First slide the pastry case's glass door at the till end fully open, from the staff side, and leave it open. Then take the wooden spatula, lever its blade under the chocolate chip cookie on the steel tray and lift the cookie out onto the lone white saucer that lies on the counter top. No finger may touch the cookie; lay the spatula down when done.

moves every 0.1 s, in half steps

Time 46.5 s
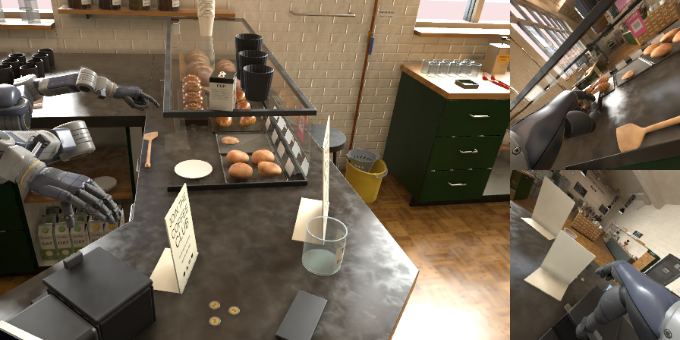C529 R421635438537593495592462486096t515488623i521606624m504606625r487607622l472604602e385626510 L398660652541590516416544467000t532432606i526390622m506460565r490462559l478463555e284646664

Lt485576519i490504502m501499506r500499505
Lt486554505i493503501m501497507l501499504
Lt491532496
Lt496514496m500498503l500499503
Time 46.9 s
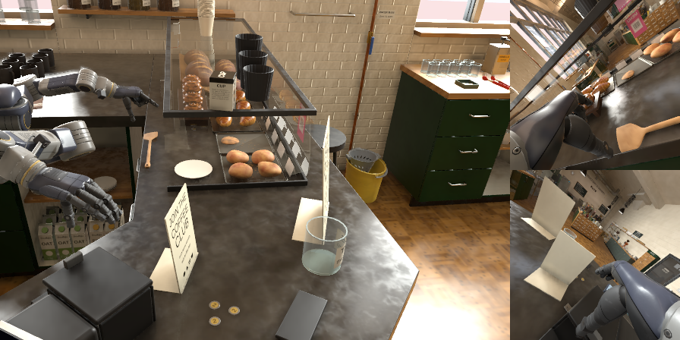C529 R421635438537593495592462486096t515488623i521606624m504606625r487607622l472604602e385626510 L398660652541590516416544467065t517505625i515394624m507457573r490462564l479462558e284646664

Lr500499501
Lr500499501
Lr500499501e509520504
Lr500499501e518544503
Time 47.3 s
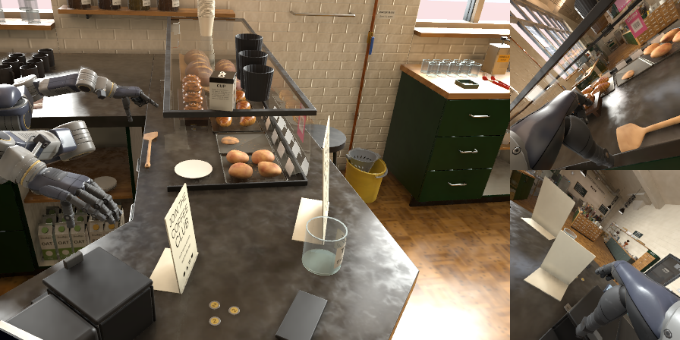C529 R421635438537593495592462486096t515488623i521606624m504606625r487607622l472604602e385626510 L398660652541590517416544467072t515512623i515394624m506456574r490461565l478461559e284648664

Lt499496501i500502500r500499501e521546502
L503502488500502504500t500485502i500510502
L509508473503504512500t500483499i500512502
L514512462507504520500t500486496i500516495
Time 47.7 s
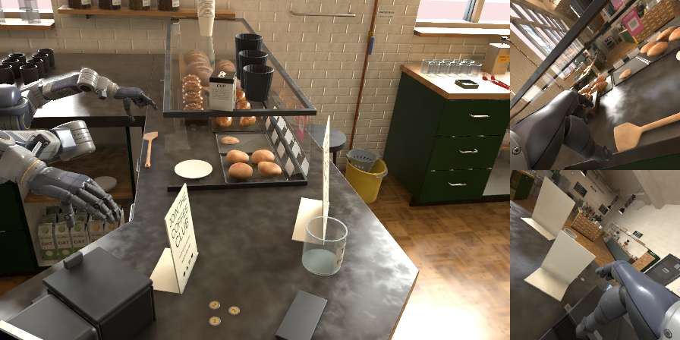C529 R421635438537593495592462486096t515488623i521606624m504606625r487607622l472604602e385626510 L399662650537591517414540469056t515500624i515403625m506456574r490460566l478461559e289651665

L516512457508504523500t500490490i500512492
L517514455508504523500t500489484i500512485
L517514455506504522500t501490487i501511487
L515514454506504522500t501488491i501511491
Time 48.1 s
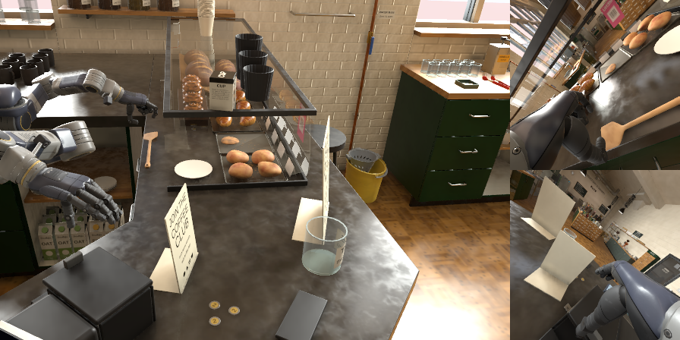C529 R421635438537593495592462486096t515488623i521606624m504606625r487607622l472604602e385626510 L403665640521596521407526473032t516485610i515421612m506456574r490460566l478461559e303643665

L514514456508504523500t501489497i502510496e565462491
L515514454508506523500t501494499e568458483
L517514455506504522500t500498500i501505500e573478481
L515516459507504520500i500503500e576504480
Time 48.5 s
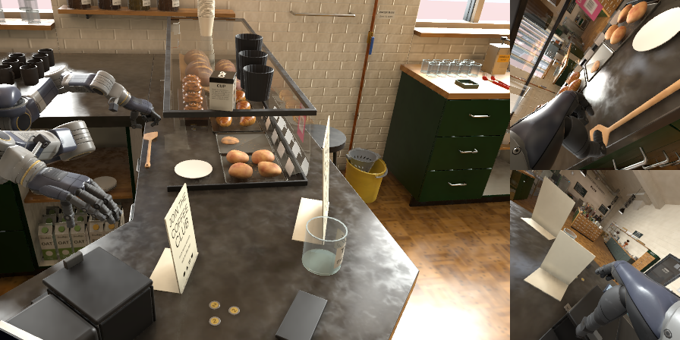C529 R421635438537593495592462486096t515488623i521606624m504606625r487607622l472604602e385626510 L406669631505597525403511477018t517476607i517431608m506456574r490460566l478461559e318635662

L514518462507506518500e568506479
L511520470507504514500t501497500
L508520477507504509500t500499499i500503499
L507520483507504505500i500501500
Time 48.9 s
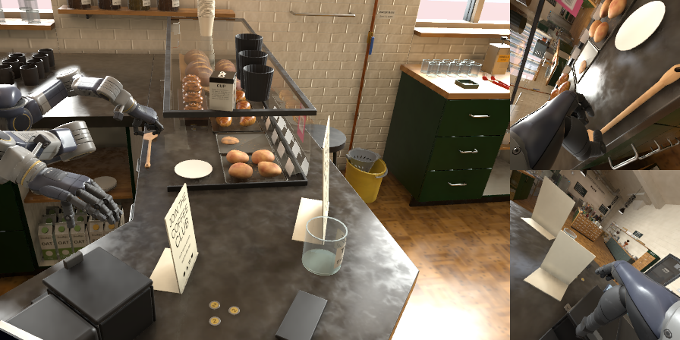C529 R421635438537593495592462486096t515488623i521606624m504606625r487607622l472604602e385626510 L408673624494595530402500481016t517475607i517433608m506456574r490460566l478461559e329636659

L505520487506504501500t500499500i500499500
L502520490506502501500i500499500
L501518492504502500500i500499500
L501512494
